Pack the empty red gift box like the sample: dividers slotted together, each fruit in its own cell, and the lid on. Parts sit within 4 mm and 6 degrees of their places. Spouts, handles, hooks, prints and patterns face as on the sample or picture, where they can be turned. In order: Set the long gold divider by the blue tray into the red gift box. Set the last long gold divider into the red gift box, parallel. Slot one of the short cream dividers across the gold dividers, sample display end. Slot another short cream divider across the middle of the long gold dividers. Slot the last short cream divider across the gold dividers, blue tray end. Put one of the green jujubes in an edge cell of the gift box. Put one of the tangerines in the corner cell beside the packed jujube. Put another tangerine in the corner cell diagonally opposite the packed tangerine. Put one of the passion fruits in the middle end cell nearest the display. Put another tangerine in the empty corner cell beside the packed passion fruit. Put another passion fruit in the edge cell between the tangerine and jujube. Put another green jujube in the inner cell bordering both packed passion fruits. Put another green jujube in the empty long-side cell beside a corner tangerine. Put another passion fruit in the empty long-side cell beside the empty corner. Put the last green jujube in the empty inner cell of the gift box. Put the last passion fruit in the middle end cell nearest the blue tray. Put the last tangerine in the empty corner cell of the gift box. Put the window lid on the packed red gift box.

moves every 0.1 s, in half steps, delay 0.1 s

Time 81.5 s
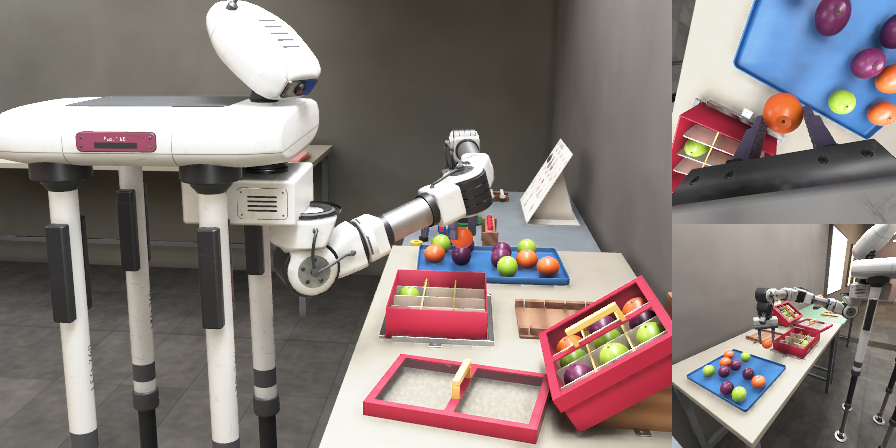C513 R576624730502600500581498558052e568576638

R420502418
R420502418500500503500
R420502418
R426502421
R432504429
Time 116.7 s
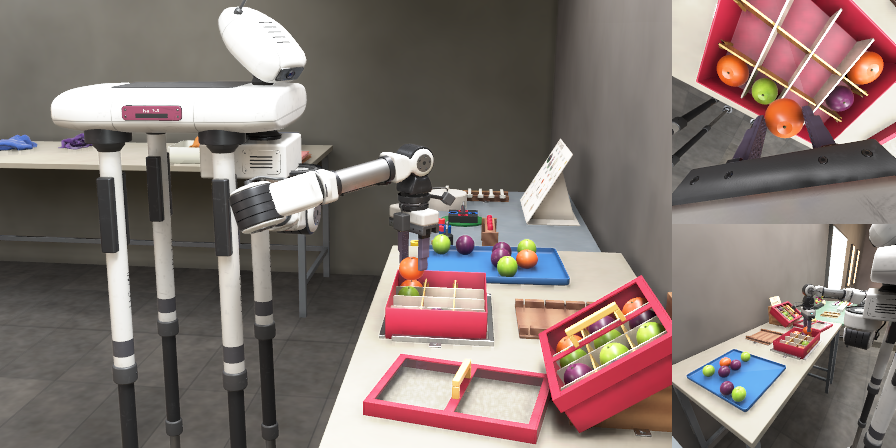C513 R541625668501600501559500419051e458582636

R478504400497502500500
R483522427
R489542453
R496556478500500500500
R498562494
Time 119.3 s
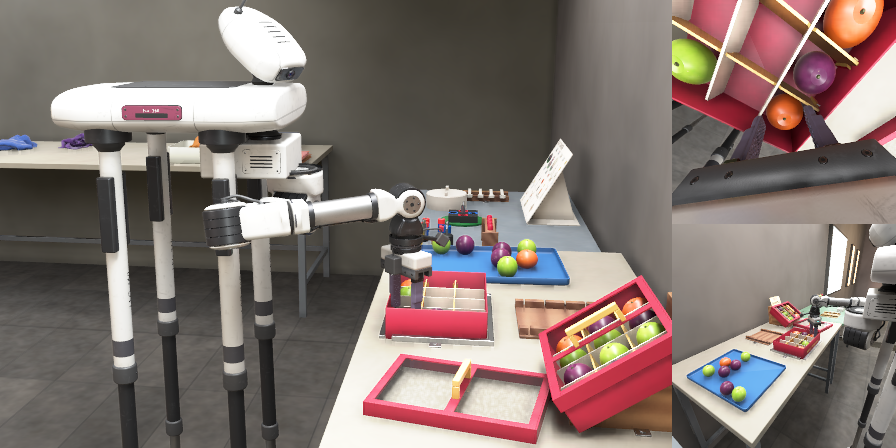C513 R537641651501600500558500418055e448591637

R501458502
R507450509
R517450525500500500506
R532466551
R544484572
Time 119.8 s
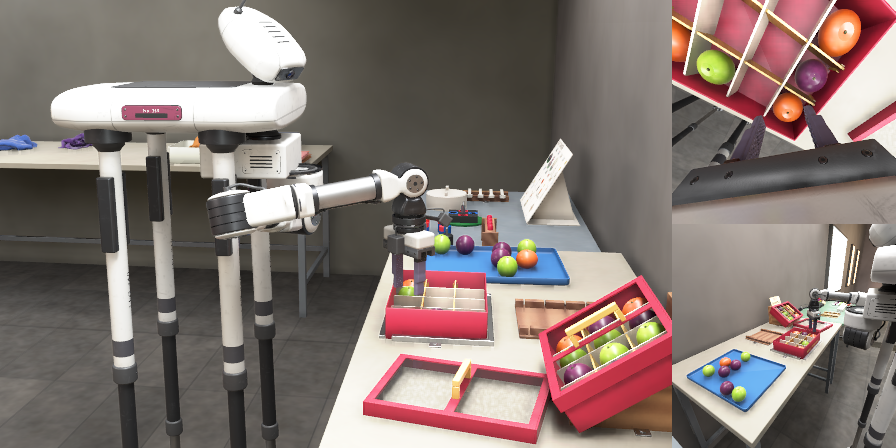C513 R540630656501600500558500418061e453585637

R555496586
R557500592
R560502596
R560500596500500500500
R560500596
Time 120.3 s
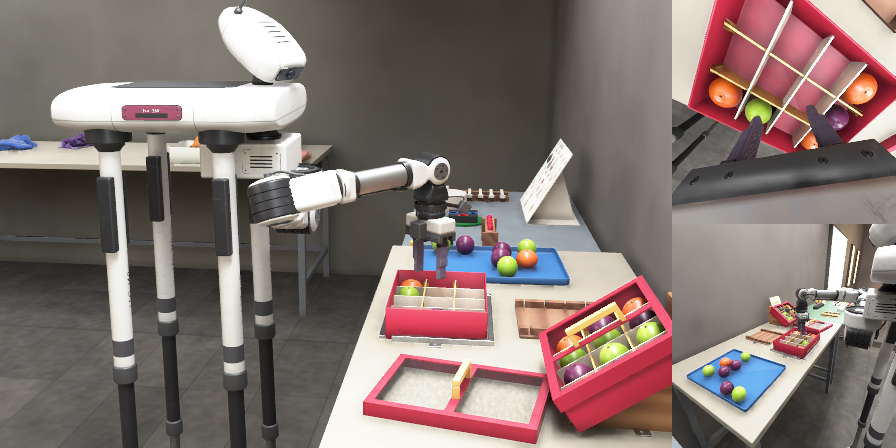C513 R555629679500600500558500418061e476578635

R558500594
R558500594
R560500593
R560500596e613502534
R560500596500500500500e616516538
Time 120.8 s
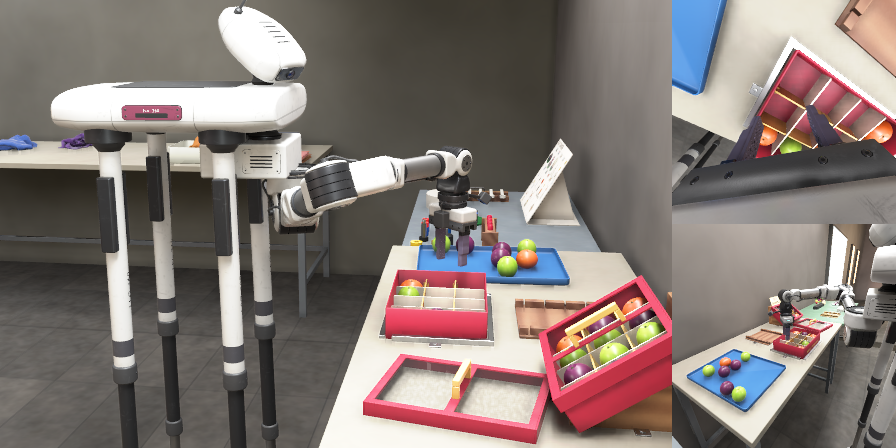C513 R571629703500600500558500419061e505573642

R561500594e611514545
R560500593
R558500594
R558500594
R561500594
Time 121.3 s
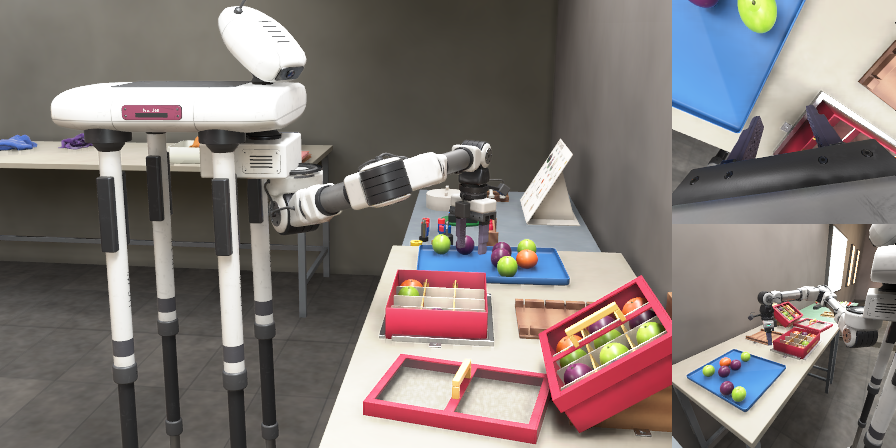C513 R586629727500600500558500418061e531574656

R561500594
R560500593
R560500593
R560500593
R556504591
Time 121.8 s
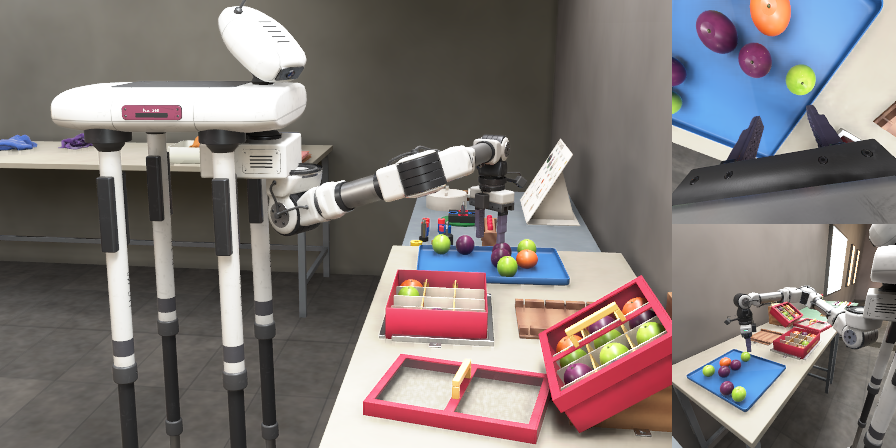C513 R602630751499600500558500419061e550574678

R545516574
R534530552500500497500
R521534527
R509530511
R502518503
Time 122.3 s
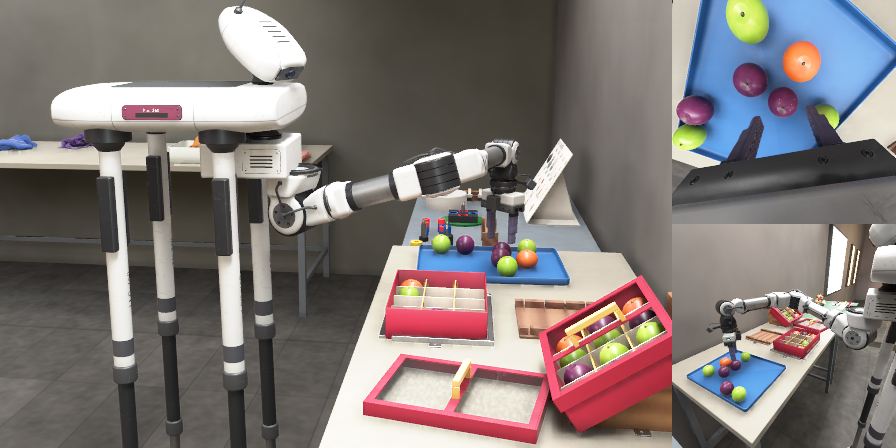C513 R610636763500600500558500418061e557578689

R500508500
hold
hold
hold
R500508500
R498518501500500500497
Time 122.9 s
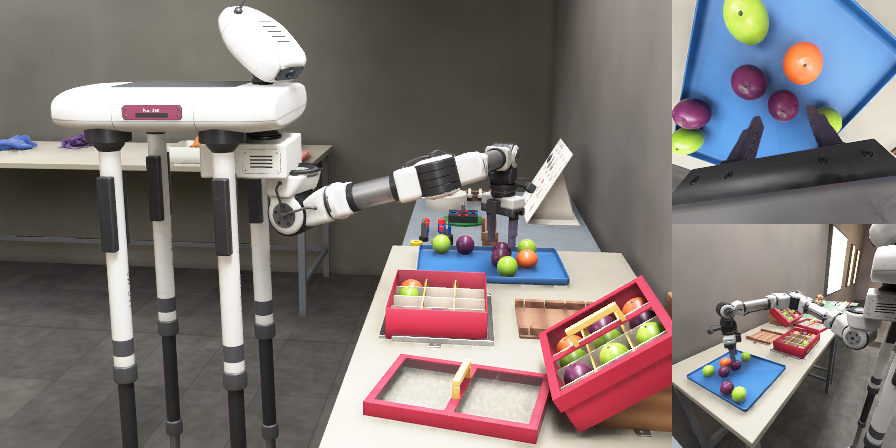C513 R610637763501600500558500419061e558579689

R498532501
R500540500
R500536500
R500526500500500500497
R500512500
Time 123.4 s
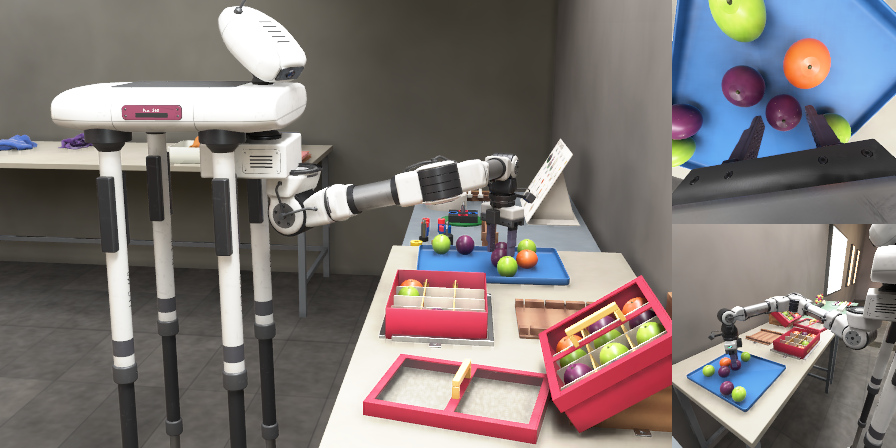C513 R610645763501600500558500418055e558582689

R500504500500500500497
R500500500
R500500500500500500497
hold
hold
R500494500500500500497
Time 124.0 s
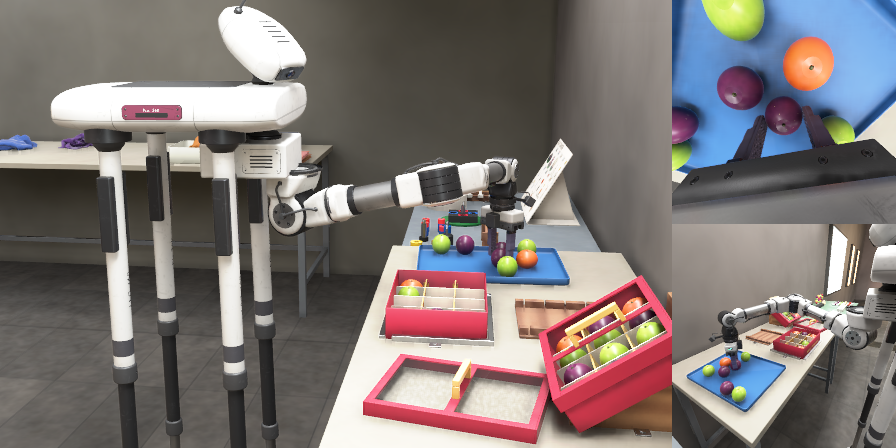C513 R610646763500600500558500418050e558583689

R500486500
R500470500
R499456498
R495430494500500500497
R490412485
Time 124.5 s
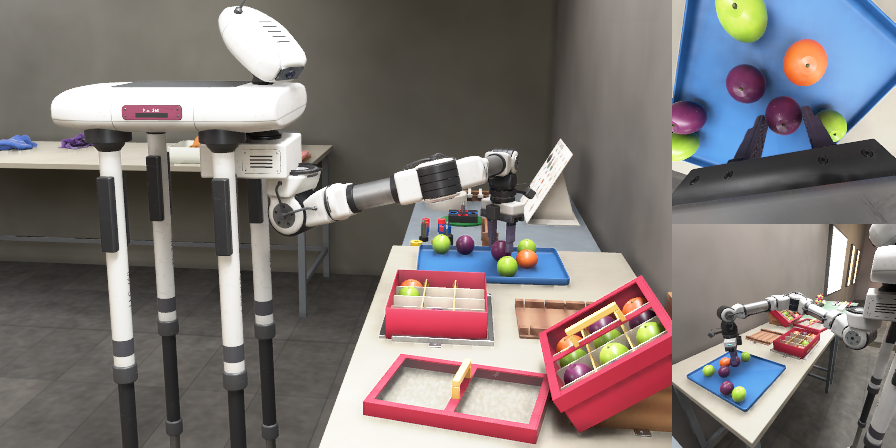C513 R610637762500600500558500419049e557578689

R474418464
R459440441
R444470422
R437488413
R432500406
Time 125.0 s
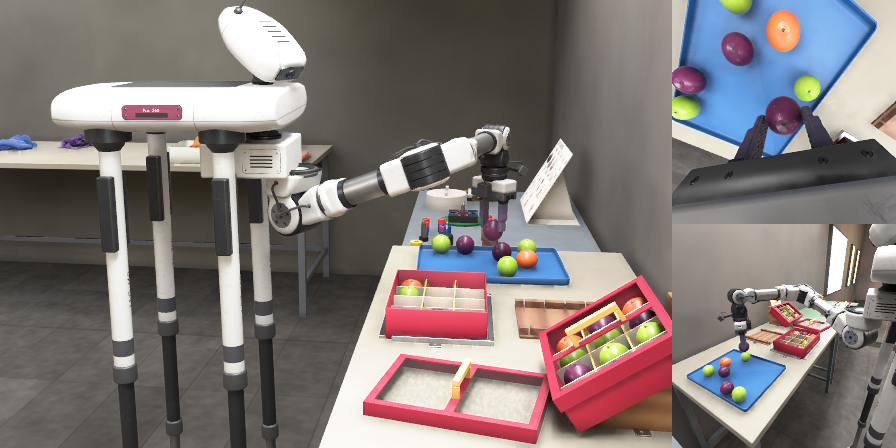C513 R598624747501600500558499419048e546571674

R433500405
R433502405500500503500
R432502406e420512420
R432502406
R433500405
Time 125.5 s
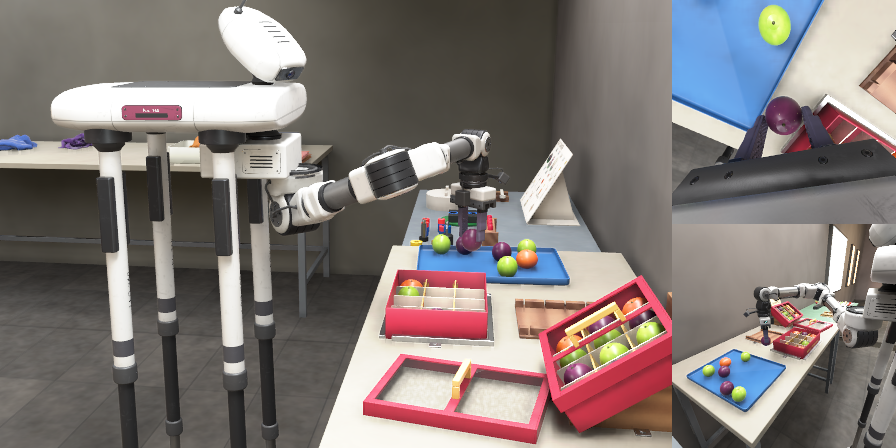C513 R581624724501600500558500419048e525572653

R433500405
R432500406
R433500408
R434500407
R434500407
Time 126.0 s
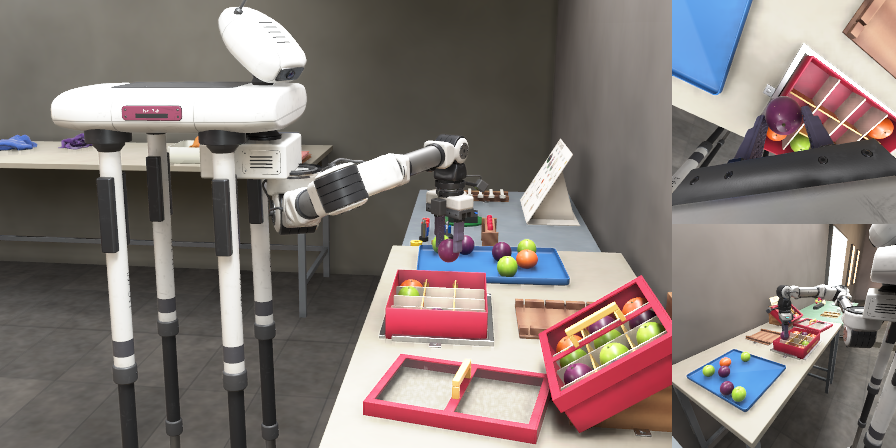C513 R563624700501600500558499419048e498576639

R434500407
R434500407
R434500407e380520490
R437500410e380502503
R441504419e395506509
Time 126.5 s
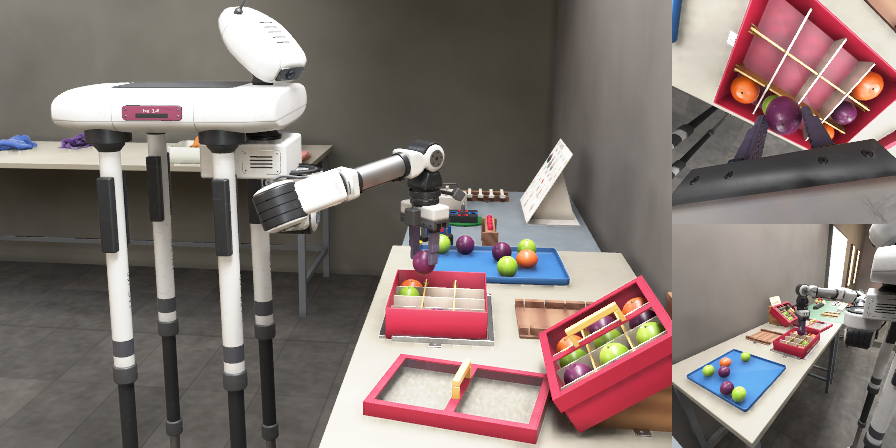C513 R546624676501600500558500418048e468582635

R456522438e422522505
R474542460e452534500
R488558481e475532497
R495566494
R498556501500500500500
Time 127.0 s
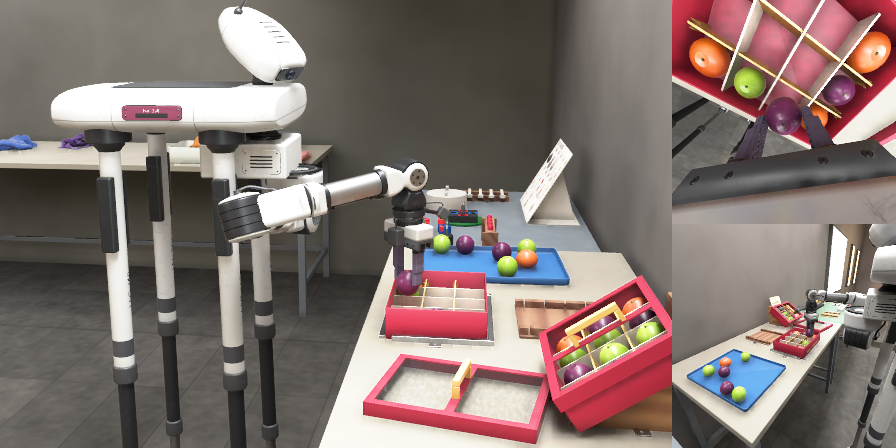C513 R539635667500600500558500418048e456589635

R500540503
R500520500
hold
hold
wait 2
R500502500
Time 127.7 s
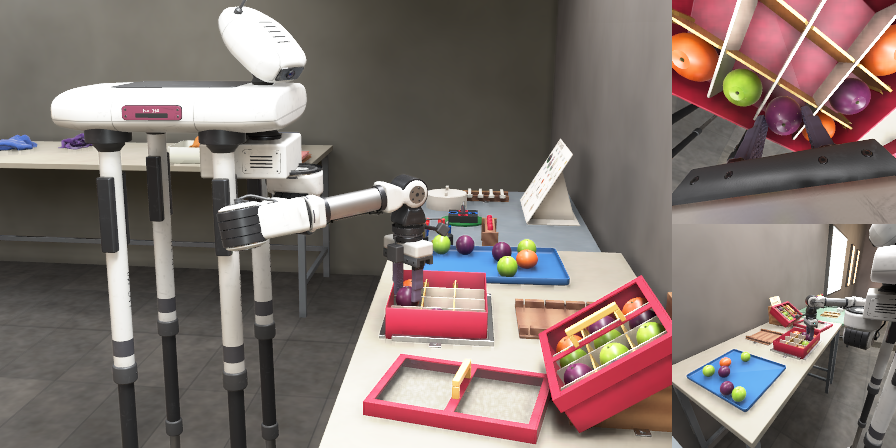C513 R539640667500600500558500418048e455592635

R498506497
R498510497
R499510498
R500512500
R500512500
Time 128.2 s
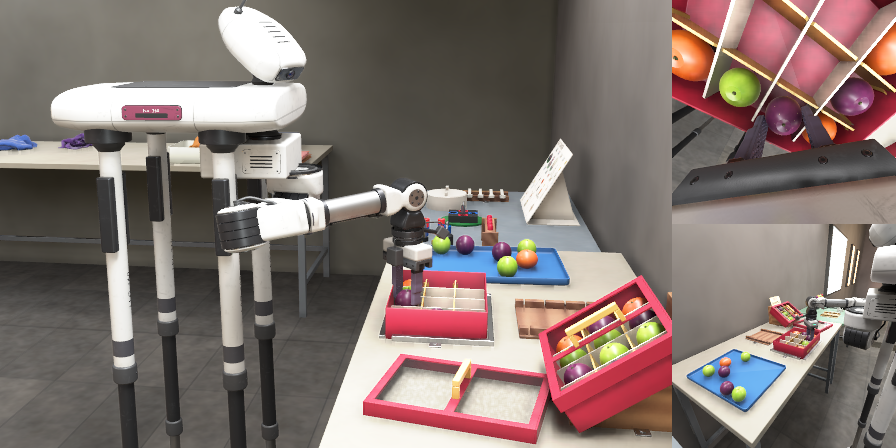C513 R539642667500600500558500418048e455593635

R500512500
R500510500500500500504
hold
hold
hold
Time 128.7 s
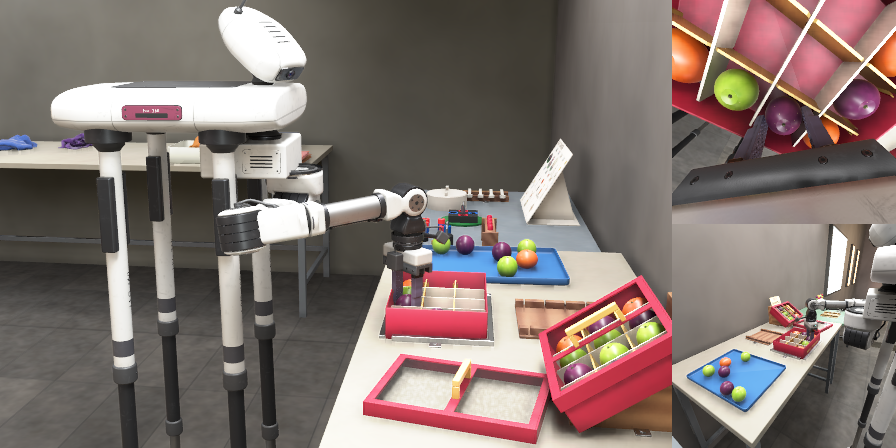C513 R539644666500600500558500418052e455594635

hold
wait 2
R500492500
R500480500
R500460500
R501444502
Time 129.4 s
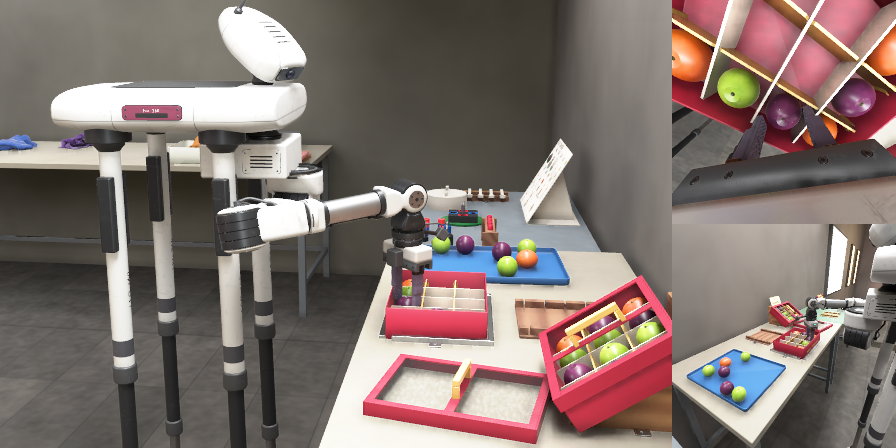C513 R539640666500600500558500418052e455592635

R510438510
R521444524500500500507
R543466548
R560486567
R573498580
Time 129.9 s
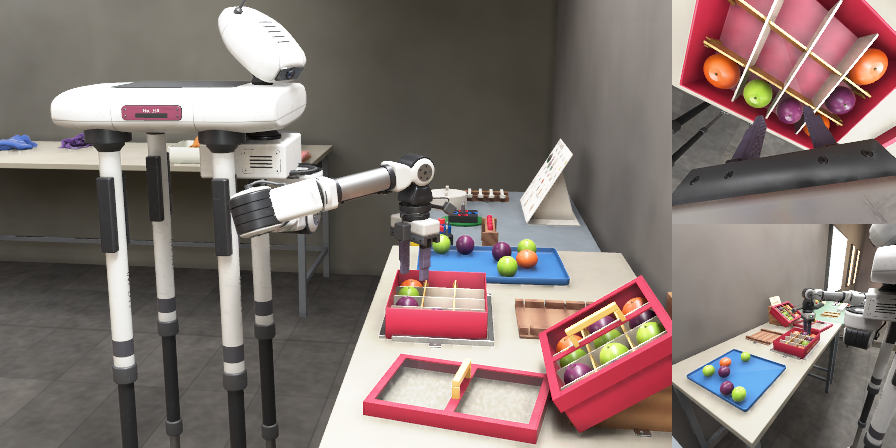C513 R547629675500600500558499418059e467583635

R577500585
R578502586
R578500586
R578500586
R578500586
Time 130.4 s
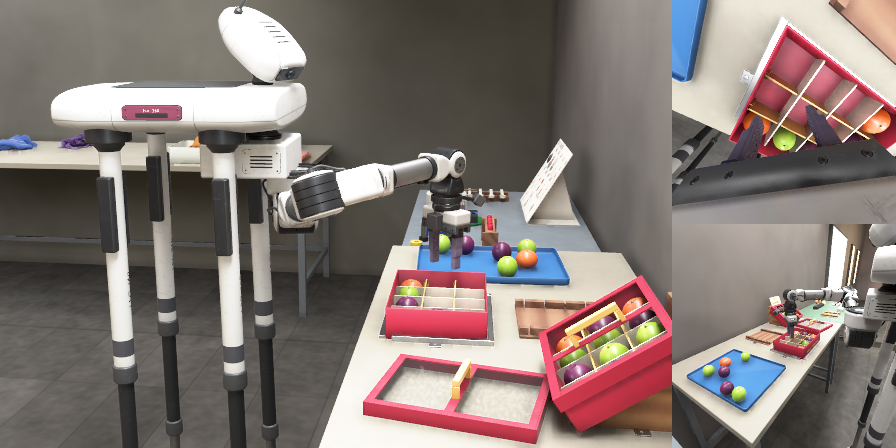C513 R567629697500600500558500419059e499576639

R578500586
R579500585
R578500586
R577500585
R578500586
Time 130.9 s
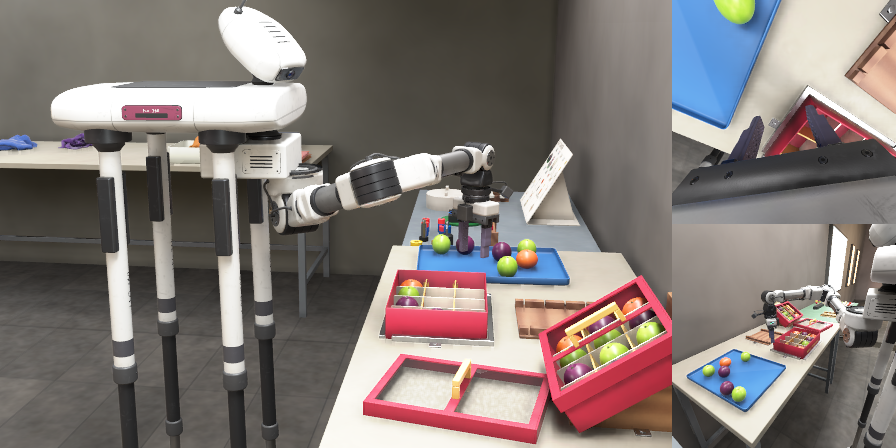C513 R587629719500600500558500419059e526573653

R579500585
R578500584
R576504580
R563518567
R547532550
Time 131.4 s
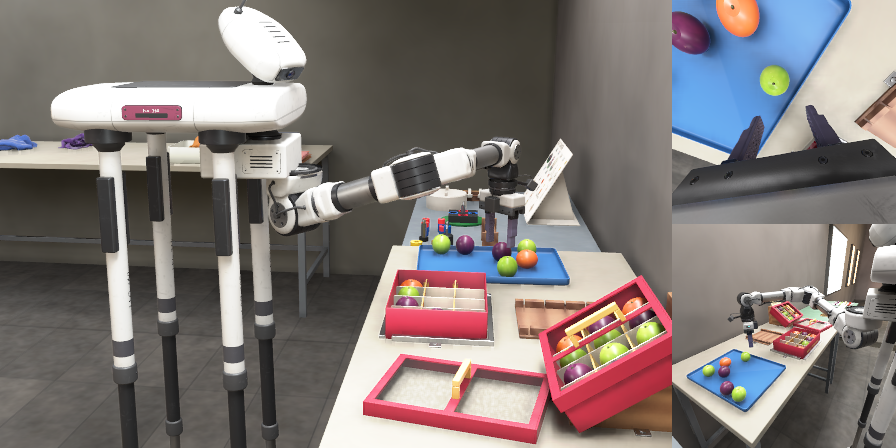C513 R607631739500600500558500418059e547575672

R525538526
R511532511
R501520502
R500506500
hold
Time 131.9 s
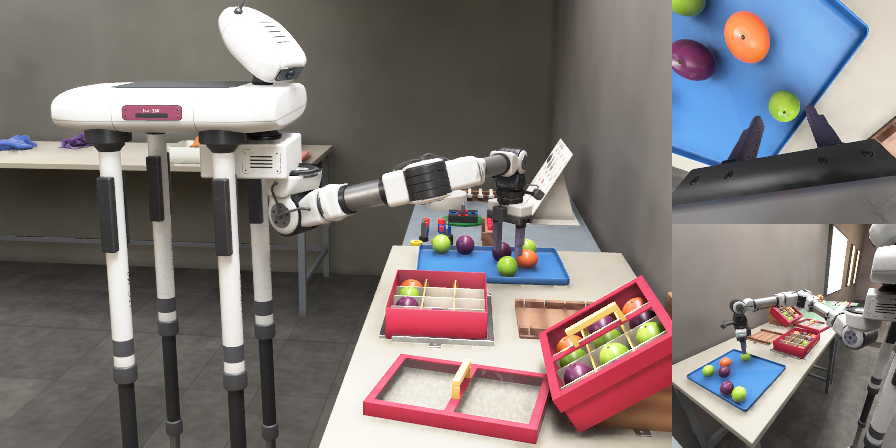C513 R610637743500600500558500419059e550578675

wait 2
R500508500
R500518500500500500497
R500530500
R500538500
R499536498
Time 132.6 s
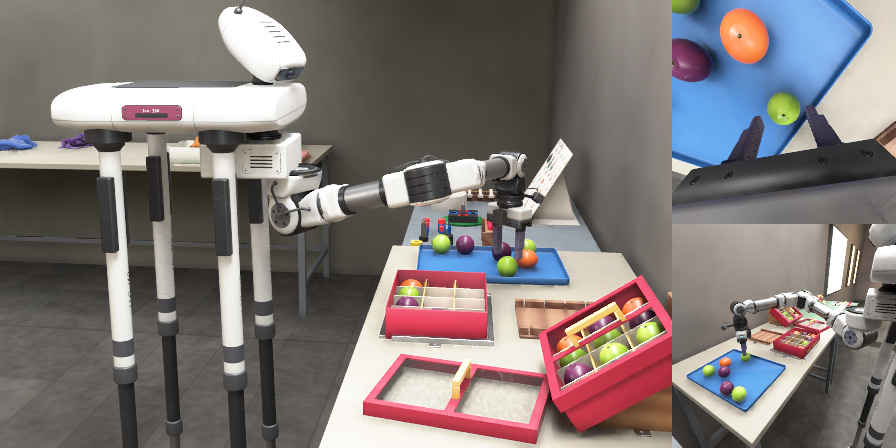C513 R610641743500600500558500418058e551581675

R499526498500500500497
R500512500
R498504501500500500497
hold
R500500500500500500497
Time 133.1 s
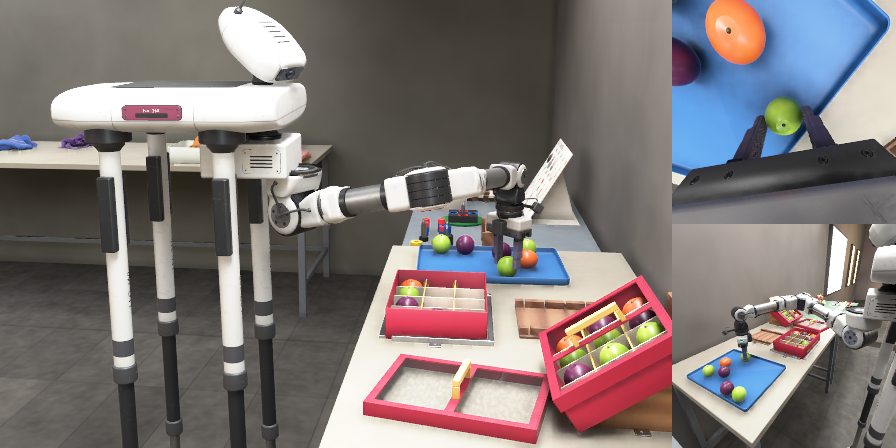C513 R610646743500600500558500419051e551582674

hold
hold
R500494500500500500497
R500484500
R500470500
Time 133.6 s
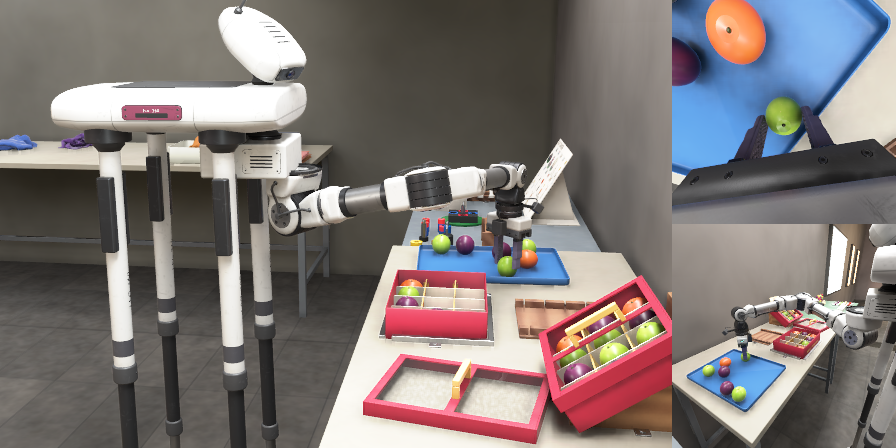C513 R610645743500600500558500418048e551582675

R500454500
R498430494500500500497
R490412485
R475420461
R459442438
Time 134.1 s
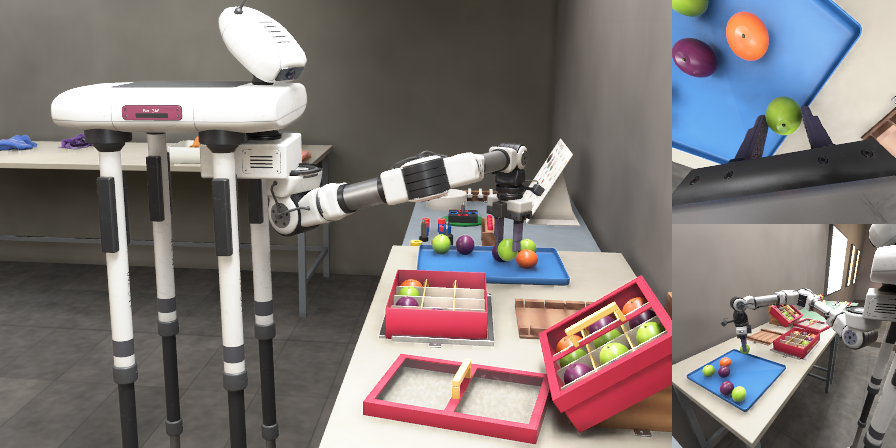C513 R609629741500600500558500419047e547573673

R446470418
R438488408
R436498405
R436500405
R436502403
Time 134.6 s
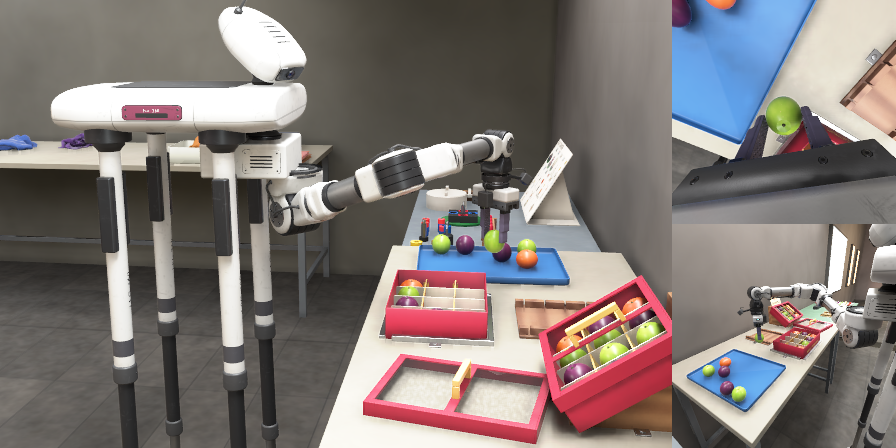C513 R594623719501600500558500418047e527571654

R436500403
R436500403e406518442
R436500405
R436500405
R438500404
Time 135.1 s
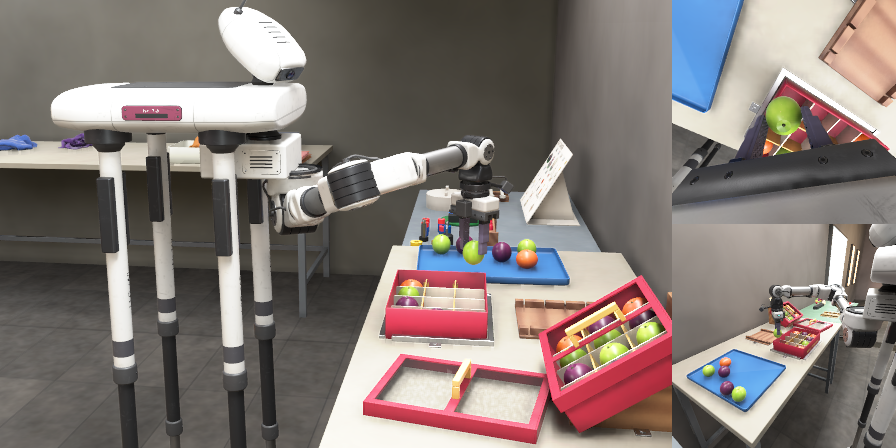C513 R577624695501600500558500418047e502575640

R438500404
R438500404
R438500408
R443504415
R458520436
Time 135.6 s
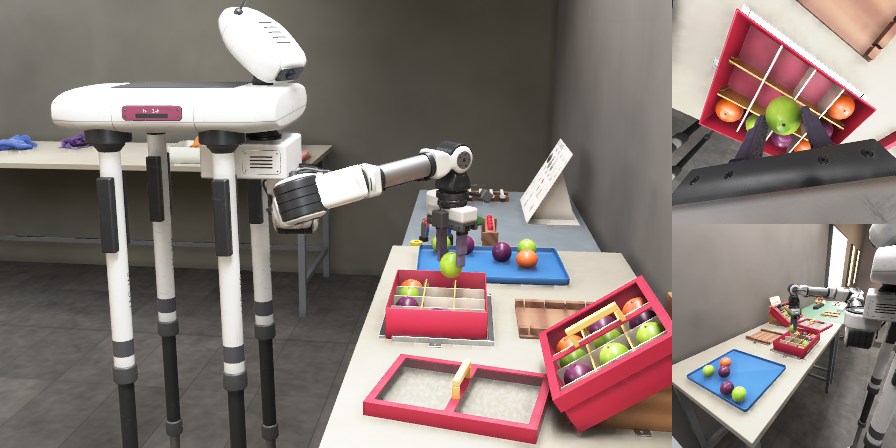C513 R561624671501600500558500418047e477580635

R474542460
R488560481
R496566495
R500556500
R500540500
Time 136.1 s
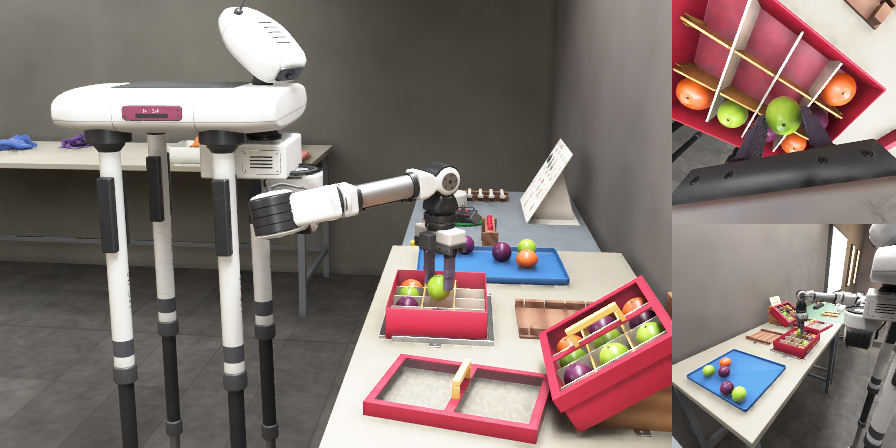C513 R556636664500600500558500418047e471588633

R500520500
hold
hold
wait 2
R500502500500498500500
R500506500
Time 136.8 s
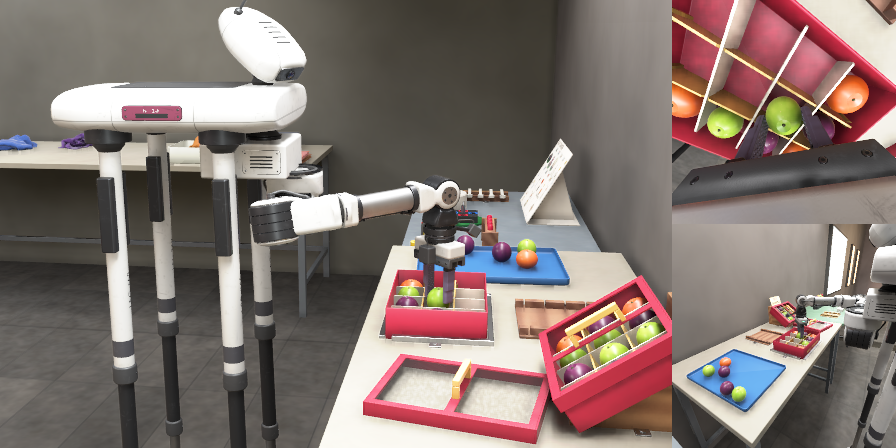C513 R556640664500600500558500419047e471589633

R500508500
R500510500
R500512500
R500512500
R500512500
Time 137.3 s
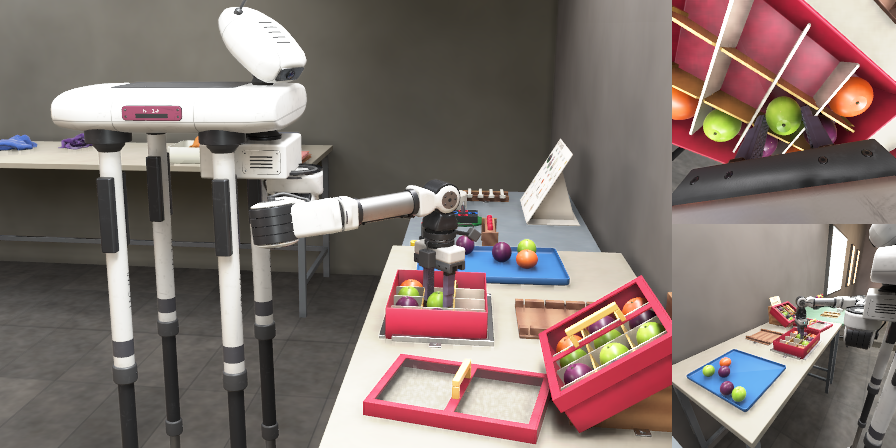C513 R556643664500600500559500419047e471591633

R500512500
R500512500
R500510500500500500504
hold
hold
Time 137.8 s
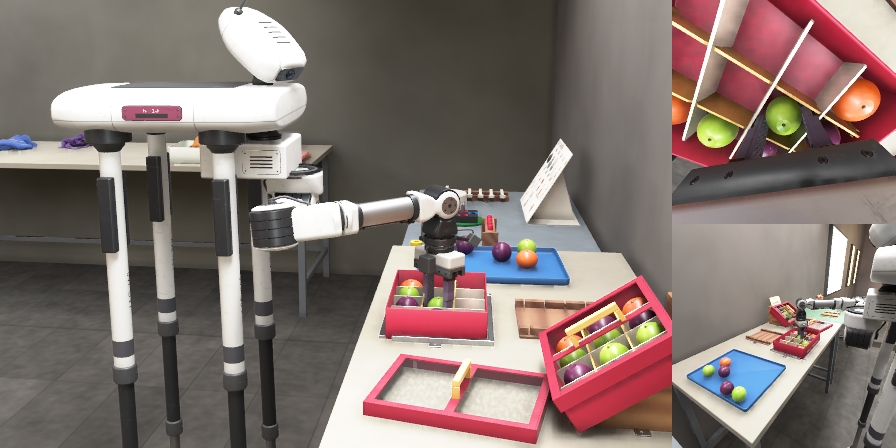C513 R556646664500600500559500419051e471592633

hold
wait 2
R500490500
R500476500
R500454500
R501438502
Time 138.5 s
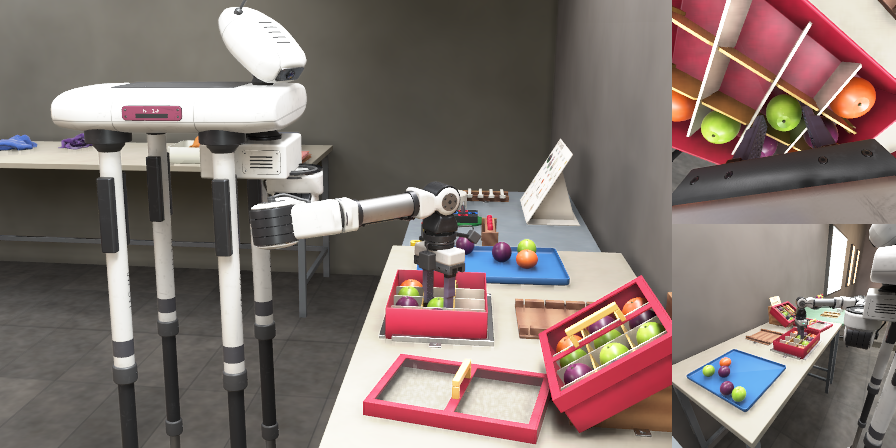C513 R556641664500600500558500419051e471589633

R508434514
R518442529500500500509
R534464557
R549486579
R558498594
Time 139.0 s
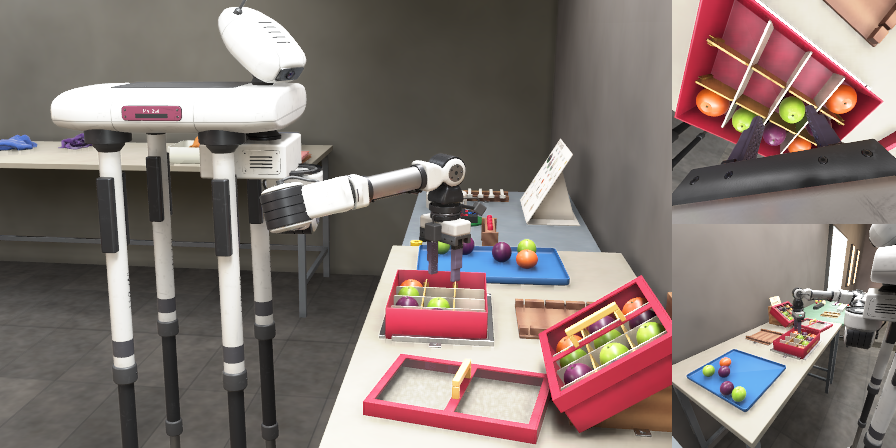C513 R562629674500600500559500419060e482581635

R561500597
R561500600
R562500602
R562502602
R562502602
